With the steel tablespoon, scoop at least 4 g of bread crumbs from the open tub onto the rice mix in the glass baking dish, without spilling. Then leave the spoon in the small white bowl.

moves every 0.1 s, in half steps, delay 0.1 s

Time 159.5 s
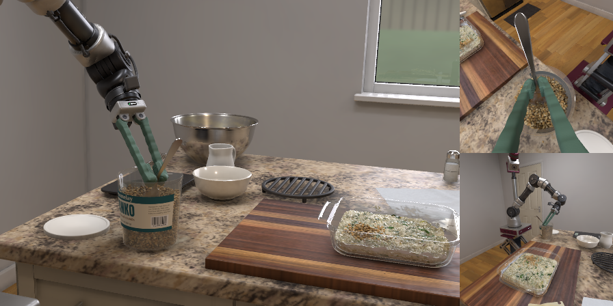C513 R468579514540575447420500439005e404481483

R498504499531500522500
R498496496529500521500
R502492494526500521500
R504490491525500520500
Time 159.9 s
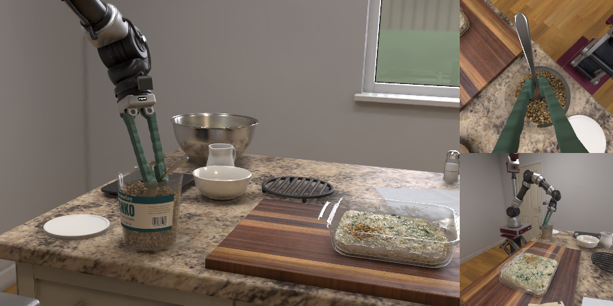C513 R468580514526590466421500439005e410473471

R504488491525500520500
R503486490526502519500
R503488490528502520500
R504490491526500521500
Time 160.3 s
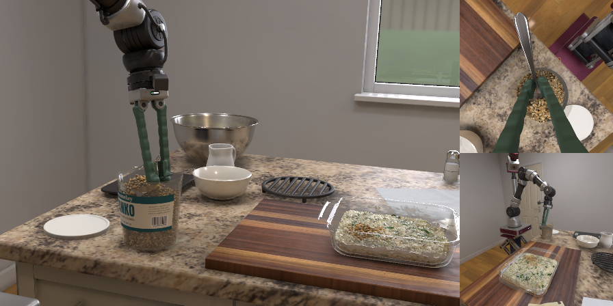C513 R469578512513598484420500440005e415467460

R506488492526500521500
R503488492526500521500
R501486491529500521500
R504484491528500520500
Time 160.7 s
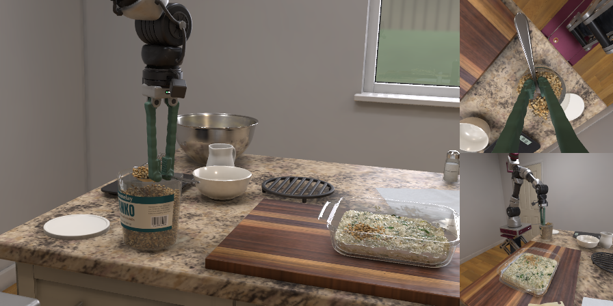C513 R470576511499600501420500440005e420464450

R507478490526500519500
R507476487522500518500
R508472486517500514500
R508474486511500508500
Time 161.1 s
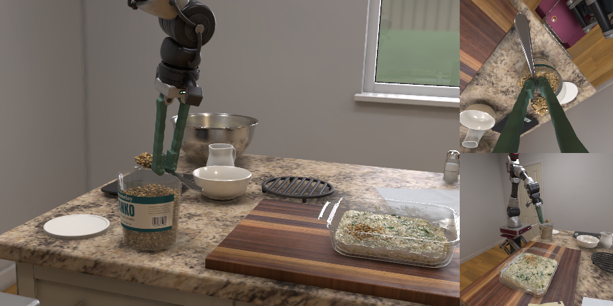C513 R472571509484596522420500440005e424462443

R507480487508500506500
R503490490
hold
R500498497
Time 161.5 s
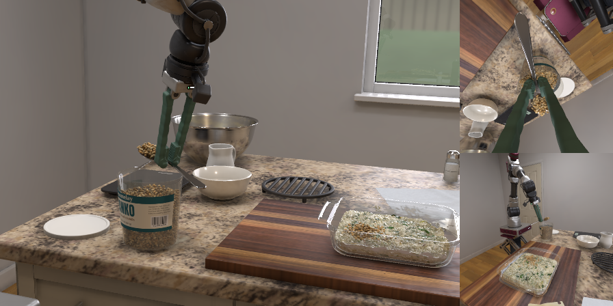C513 R473568508480594526420500440005e425462440

hold
hold
R511498491500502500500
R525496486498506499500
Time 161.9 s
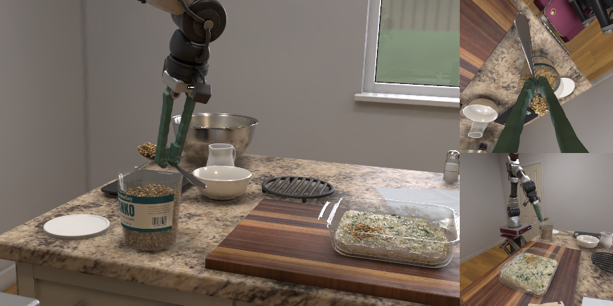C513 R473568508480594526420500440005e425462440

R538494481497510498500
R550494479497512498500
R560496474497514498500
R570496471497516498500
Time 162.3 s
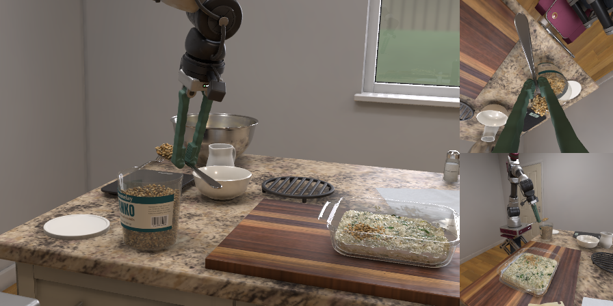C513 R482567504483595525416500446005e427463440

R578498467498518499500
R579502468500520497500e552530537
R582508468500520497500
R581512469500520500500
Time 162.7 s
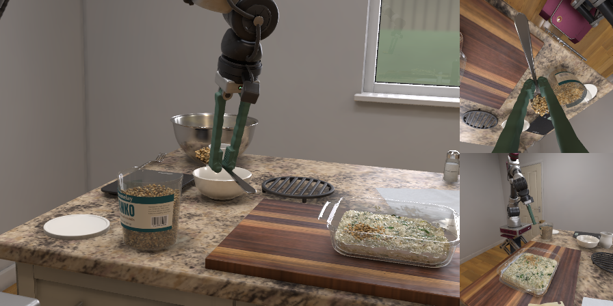C513 R499567498488596526409500458005e434466442

R579518468500520500500
R580520467501520498500
R581522469501520498500
R583524471501520498500
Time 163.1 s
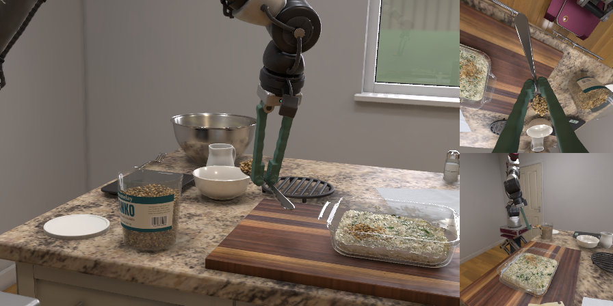C513 R515571492491596527405499470005e445471444

R583524471500520497500
R580522471500520497500
R577522471498522499500
R576524473497522498500
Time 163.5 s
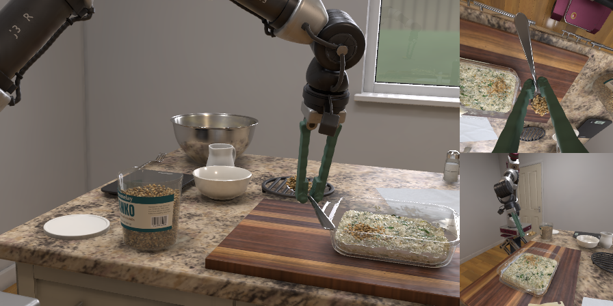C513 R535577486496596528401499487005e457479445

R575522475492520497500
R571518477488520499500
R562514478482518497500
R554512480478516496500
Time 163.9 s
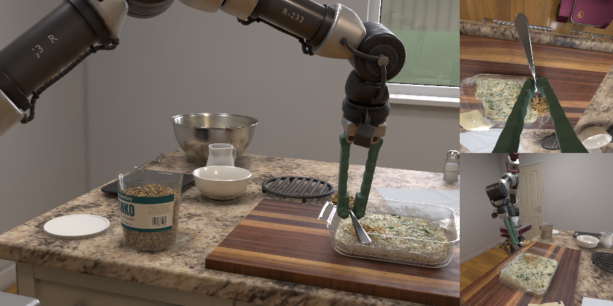C513 R551582481500598521400499503005e468490447

R543506484472514495500
R534502490467508494500
R526496494465504490500
R517492497465500487500
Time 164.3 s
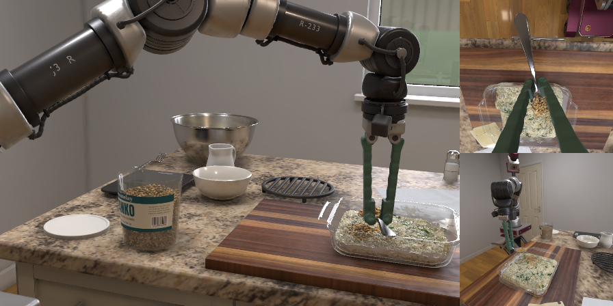C513 R561583478504600499401504510005e474501455

R510490500466496486500
R507488500467492484500
R506488502470490481500e484546567
R502488504471488479500
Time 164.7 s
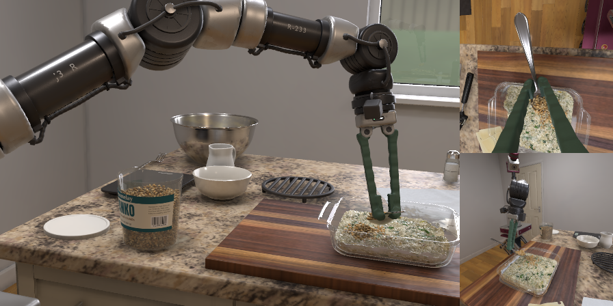C513 R564581479516595475402517504005e472507465

R500486507471486479500
R501486506471486479500
R501486506471484482500
R500484507471484482500
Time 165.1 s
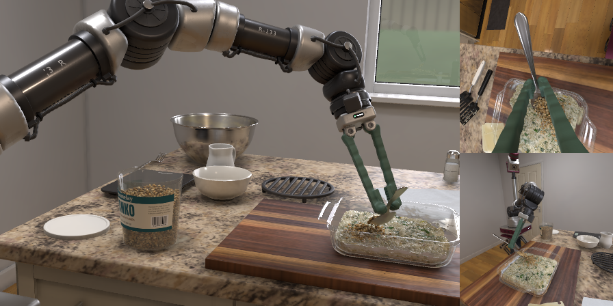C513 R565578481533584458406531489005e462507477

R500482510471484482500
R499480512470482483500
R499478512472484487500
R495476514477486491500
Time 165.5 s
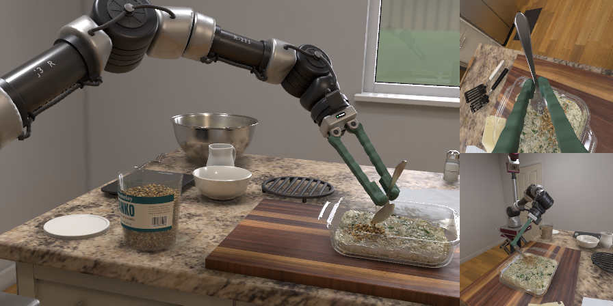C513 R566575484549569446413538469005e453510487

R489472519482486494500
R480470528488484496500
R473470537497484498500
R465472546502484501500
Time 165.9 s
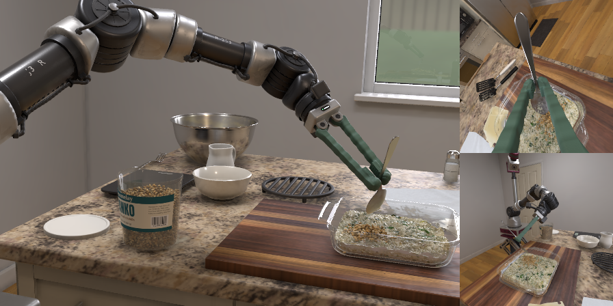C513 R563569490558560445419537455005e446510492

R456478557507482505500
R452482564509480504500
R448490569511478505500
R448498573513478507500e473500513
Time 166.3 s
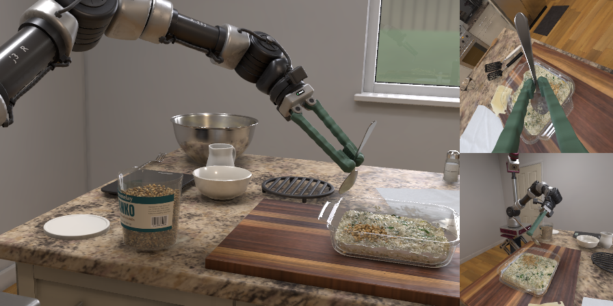C513 R554565504563564457425537446005e436502492

R447502578511476508500e478506514
R446502579511476508500
R450502577511476508500
R450504577510476510500
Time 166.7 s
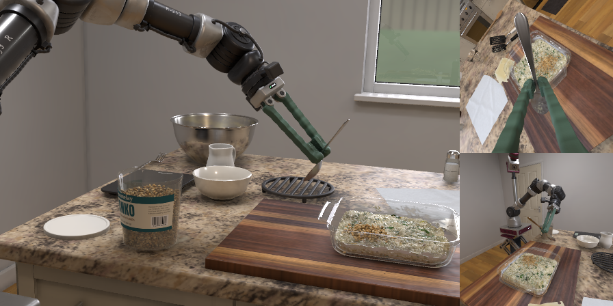C513 R542566522565571474433538436005e427495491

R449504582509476511500
R449504582507476510500
R448504583509476511500
R449504584508476513500
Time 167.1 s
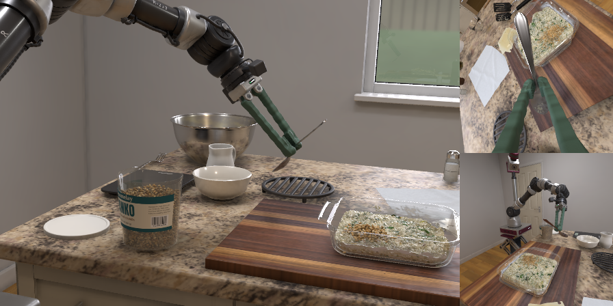C513 R532568540563577490443537427005e424492490

R449504584506476512500
R449508584506476512500
R449512584506476512500
R453516579505476513500
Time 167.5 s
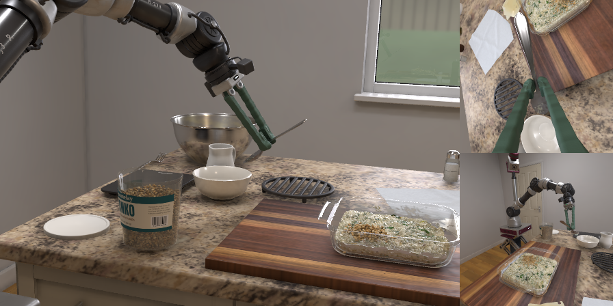C513 R521569560556583504453536419005e425493490

R454522578503476512500
R456528572503478510500
R462530559503482510500
R468528548503486510500
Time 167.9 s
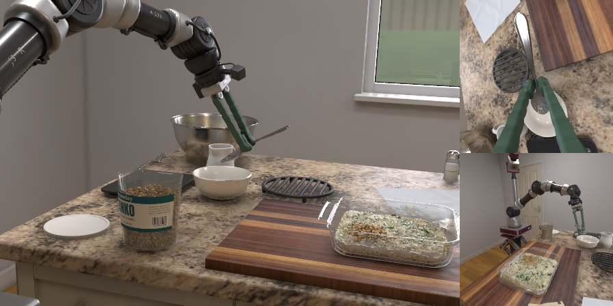C513 R511575577547587514464533413005e428499494

R474524536503488507500
R479520526502490504500
R487510511
hold
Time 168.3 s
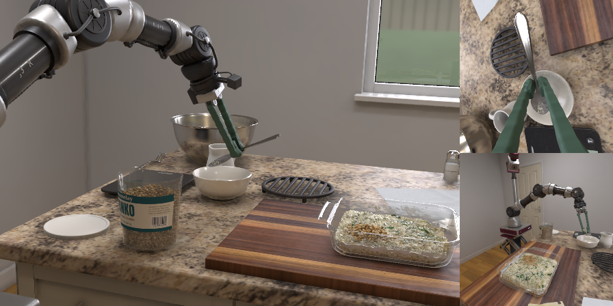C513 R507580586541589518469532410005e431506497

hold
hold
hold
hold
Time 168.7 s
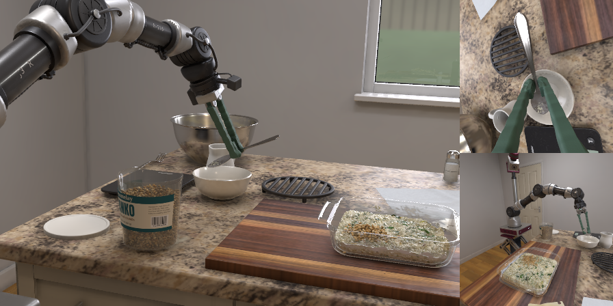C513 R507580586541589519470533411005e431507497

R496496495
hold
hold
hold
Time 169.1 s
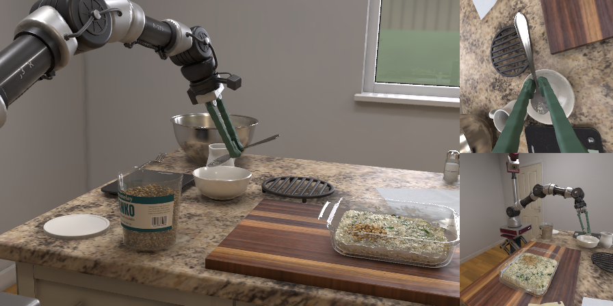C513 R507580586541589518469533411005e431507498

R499514492
R500530493
R500542493500500497500
R500546493
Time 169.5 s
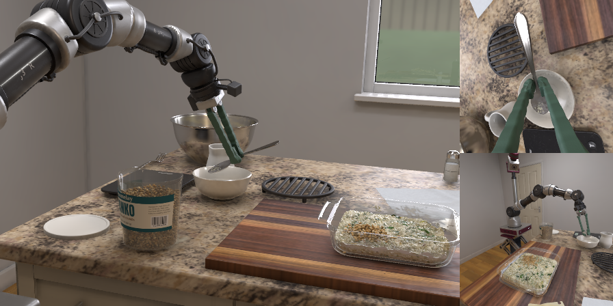C513 R507584586541589518469533411005e432508498

R500542493
R500534493
R497522493
R496512495500500500510
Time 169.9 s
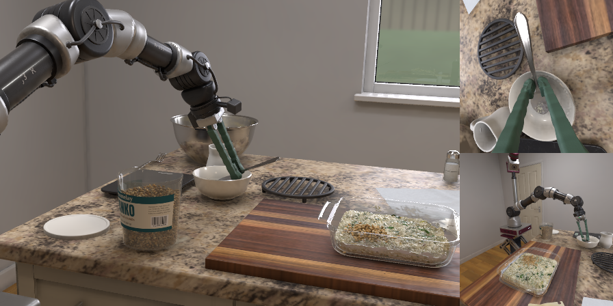C513 R508593586542589518470533410005e431511500

hold
hold
hold
R497496493
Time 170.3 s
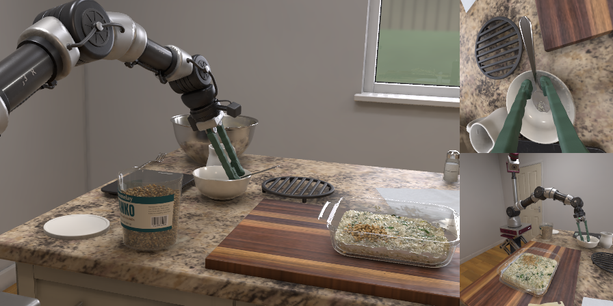C513 R507595586542589518470532410016e432512500

R491484491e504542518
R485468487
R474450479
R474438467501500498526
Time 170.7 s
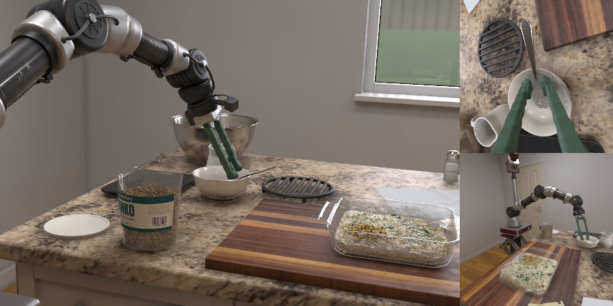C513 R505591585542589518470533410016e429509500

R473426456
R470422446500500500540
R469424443500500500530
R474428444497500500537
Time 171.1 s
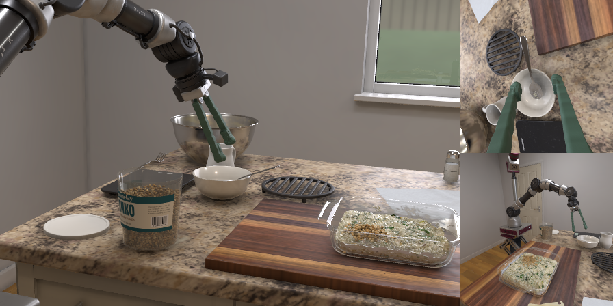C513 R499575575543588519470534411064e423493491

R478440452
R484458464
R491476479
hold
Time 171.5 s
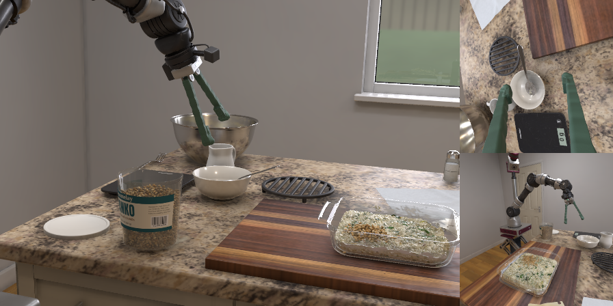C513 R495564567542589519470533410095e418482482

hold
hold
hold
hold
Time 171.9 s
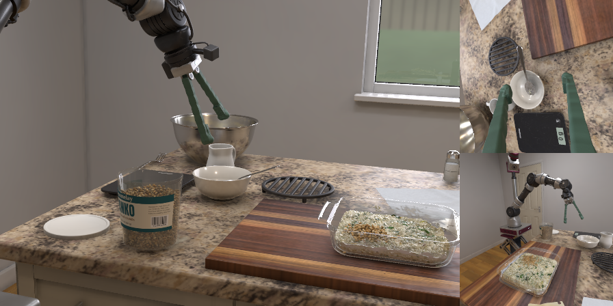C513 R495564567542589518470532410095e417481481

hold
hold
hold
hold
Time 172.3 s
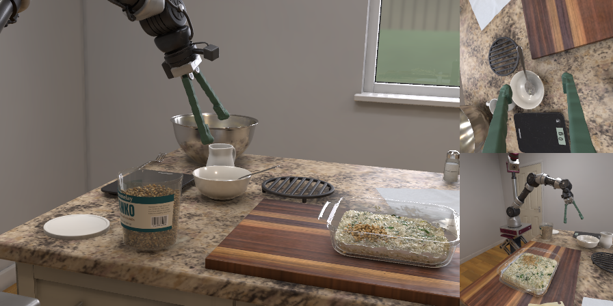C513 R495564567542589518470532410095e417481481

hold
hold
hold
hold
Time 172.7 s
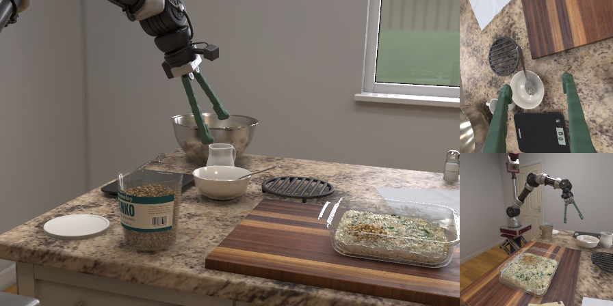C513 R495564567542589518470532410095e417481481

done
